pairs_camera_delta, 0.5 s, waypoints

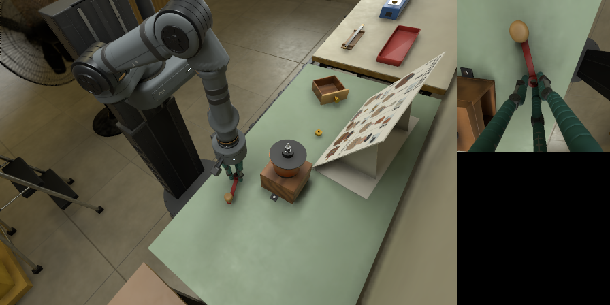R 28 81 869, 15 59 80, -96 27 -3, 23. Base. Camera 759, -15 -59 -80

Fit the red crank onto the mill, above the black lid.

position x=+3 y=-43 z=-68 rotation rx=+0.6 ry=+4.0 rz=+4.6 grip=-10
